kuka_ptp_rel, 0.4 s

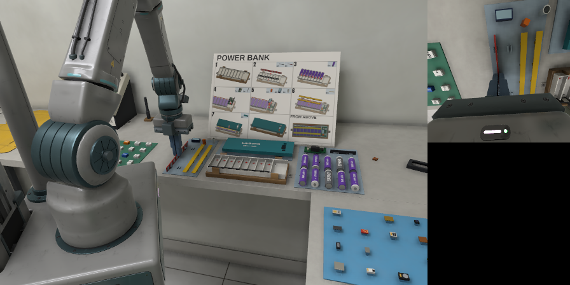R joints -57 33 10 124 -14 24 15, 235 374 23, 0 0 -100, 88 -47 0, 2. Torso joints 525. Base. Camera 221 -529 501, 13 88 -46, 98 -19 -8

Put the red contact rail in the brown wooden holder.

PTP_REL {A1 0.34, A2 -0.97, A3 0.42, A4 0.04, A5 0.28, A6 0.92, A7 -0.24}
GRIP(0.0)
